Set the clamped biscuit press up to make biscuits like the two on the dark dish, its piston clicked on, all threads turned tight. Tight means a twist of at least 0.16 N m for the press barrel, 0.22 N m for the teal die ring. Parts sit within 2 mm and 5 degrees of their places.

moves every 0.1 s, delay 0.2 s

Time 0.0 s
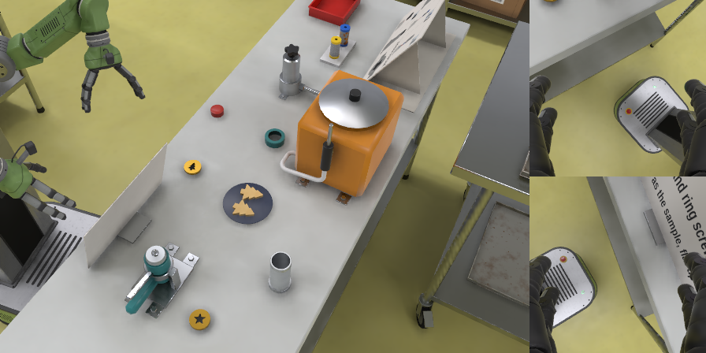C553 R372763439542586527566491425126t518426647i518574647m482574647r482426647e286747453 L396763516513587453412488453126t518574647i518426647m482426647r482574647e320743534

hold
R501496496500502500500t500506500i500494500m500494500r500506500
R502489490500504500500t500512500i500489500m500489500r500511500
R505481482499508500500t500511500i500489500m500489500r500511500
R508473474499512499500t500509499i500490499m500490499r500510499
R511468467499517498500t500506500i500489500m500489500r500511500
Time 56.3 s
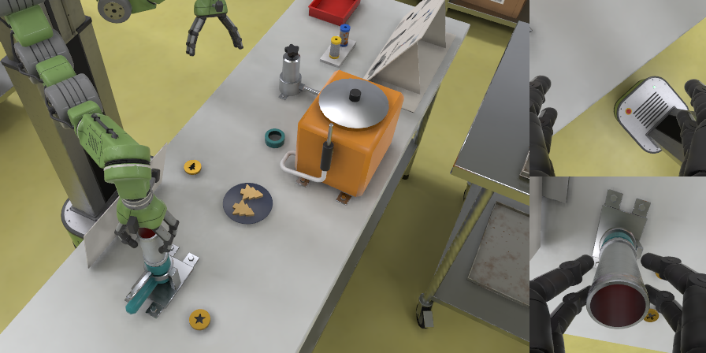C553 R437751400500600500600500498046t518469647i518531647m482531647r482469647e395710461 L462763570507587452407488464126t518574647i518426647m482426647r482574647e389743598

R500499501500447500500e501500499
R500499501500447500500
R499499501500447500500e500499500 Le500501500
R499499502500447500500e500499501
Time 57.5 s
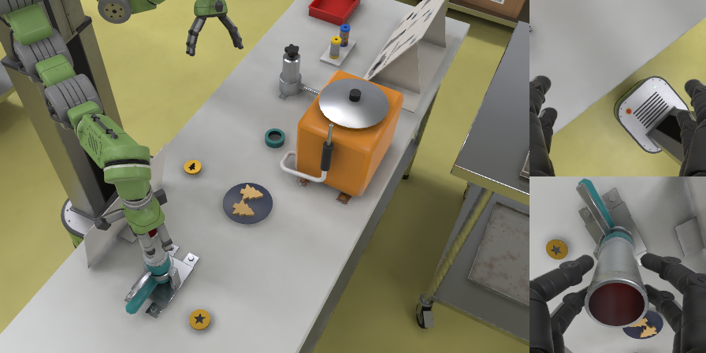C553 R437751400500600500431500572046t518469647i518531647m482531647r482469647e396710461 L462763570507587452407488464126t518574647i518426647m482426647r482574647e389743598

R499499502500447500500
R500498501500459500500
R500499501500480500500
hold
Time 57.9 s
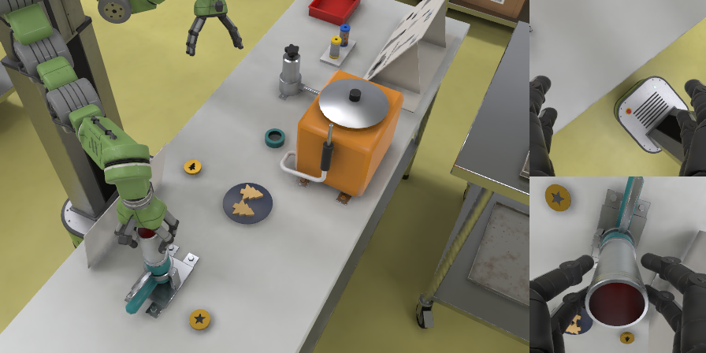C553 R437751400500600500400500503046t518469647i518531647m482531647r482469647e396713460 L462763570507587452407488464126t518574647i518426647m482426647r482574647e389743598

hold
R499499501500500500500
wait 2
Rt500506500i500494500m500494500r500506500
Rt500510500m500489500r500510500
Rt500505500i500494500m500495500r500505500
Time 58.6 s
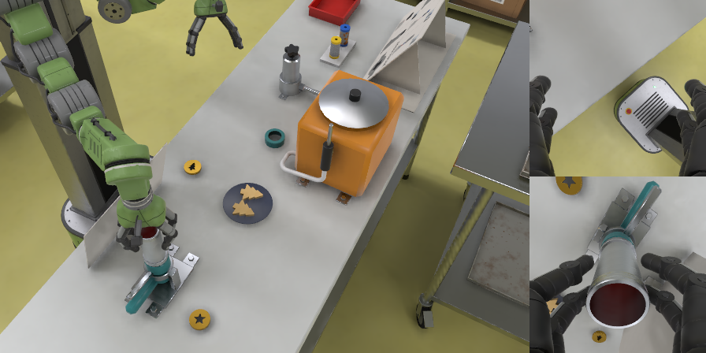C553 R437751400500600500400500493045t518469647i518531647m482531647r482470647e396713460 L462763570507587452407488464126t518574647i518426647m482426647r482574647e389743598

Rt500505500i500494500m500495500r500505500
Rt500503499i500496499m500496499r500503499
Rt500508498i500490497m500489497r500510497
Rt500509497i500488496m500487496r500512496
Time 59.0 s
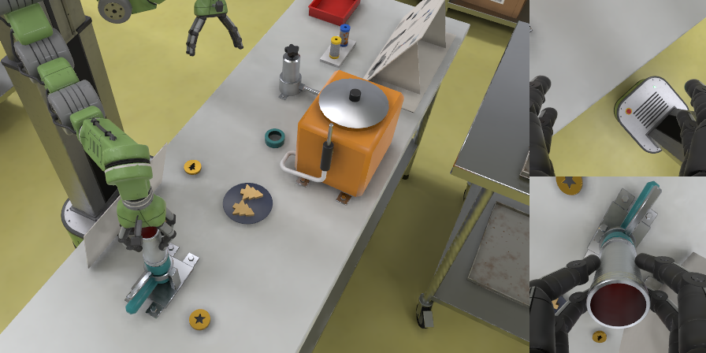C553 R437751400500600500400500493031t518477647i518524647m482523647r482477646e396713460 L462763570507587452407488464126t518574647i518426647m482426647r482574647e389743598

Rm500488496
R499498502500512500500
R499498502500534500500
R499499502500551500500t500509497
R499498502499556500500t500510497i500487496m500487496r500513496
R499498502499556500500t500511496i500486495m500485495r500515495
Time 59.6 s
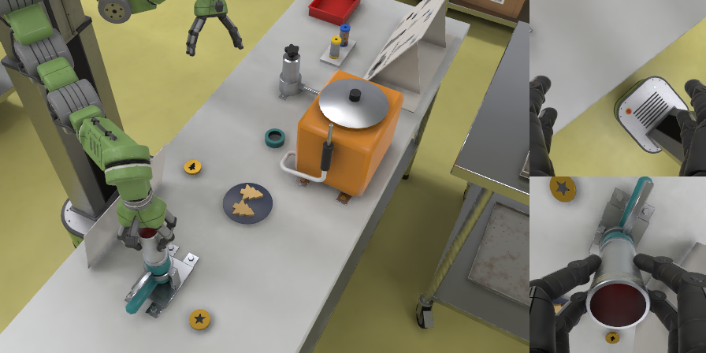C553 R437752400500600501403500525030t518477647i518523646m482522646r482478646e396711461 L462763570507587452407488464126t518574647i518426647m482426647r482574647e389743598

R499498502500556500500t500512496i500485495
R499498502500556500500m500485495
R499498502500556500500
R499498502500556500500
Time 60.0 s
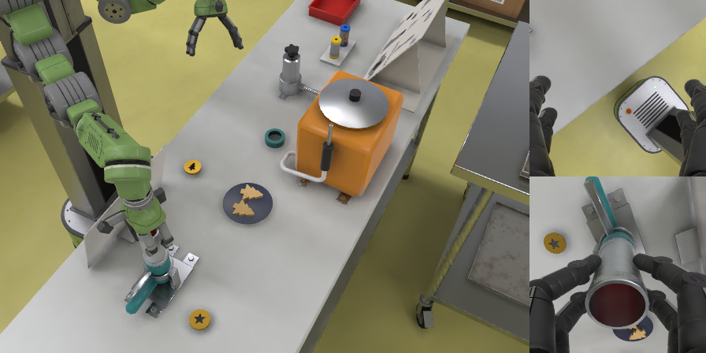C553 R437752400500600500454500589029t519477646i518523646m482522646r482478646e395707462 L462763570507587452407488464126t518574647i518426647m482426647r482574647e389743598

R499498502500556500500
R499498502500556500500e499494501
R499498502500555500500
R499498502500556500500
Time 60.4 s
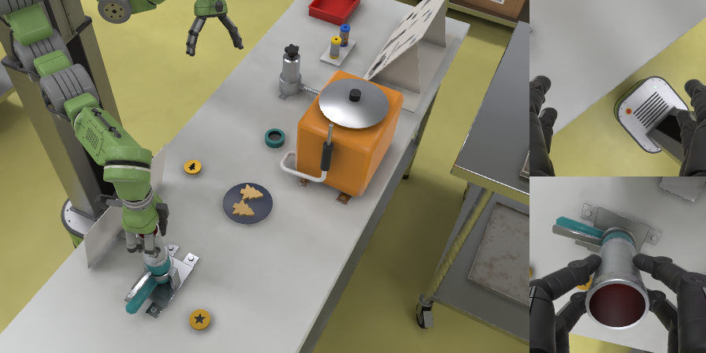C553 R437752400500600500535500594029t519477646i518522646m482522646r482478646e394703462 L462763570507587452407488464126t518574647i518426647m482426647r482574647e389743598

R499498502500556500500e500495501
R499498502500556500500
R499498502500556500500e500499500
R499498502500556500500e500502500
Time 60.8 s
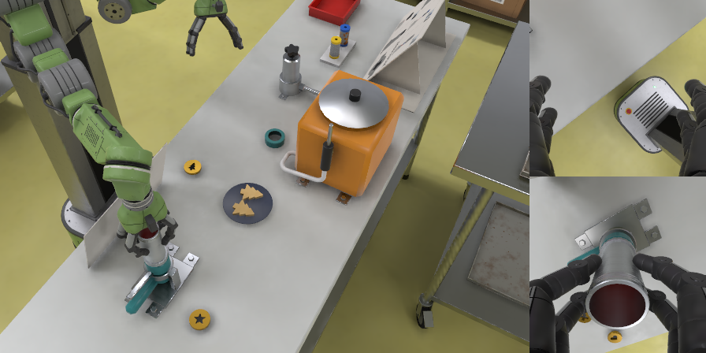C553 R437752399500600500593500538029t519478646i518523646m482522646r482478646e394700463 L462763570507587452407488464126t518574647i518426647m482426647r482574647e389743598

R499498502500556499500
R499498502500556500500e500498500
R499498503500556500500e501501500
R500498502500555500500e501501500
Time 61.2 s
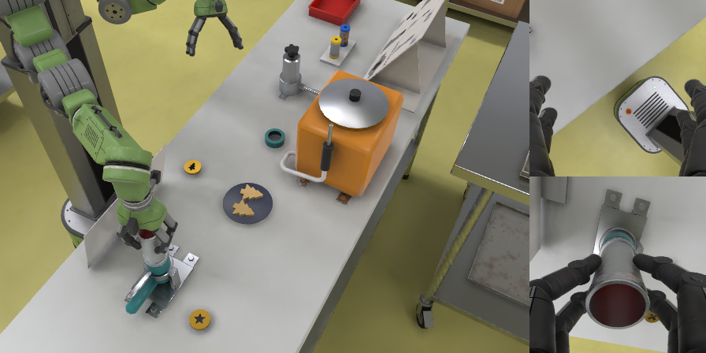C553 R437752399500600500590500457029t519478646i518523646m482522646r482478646e394700463 L462763570507587452407488464126t518574647i518426647m482426647r482574647e389744598

R500498502499556500500e500501500
R500498502499556500500e500501500
R500498502500556499500e500500500
R500498502500556499500e500500499
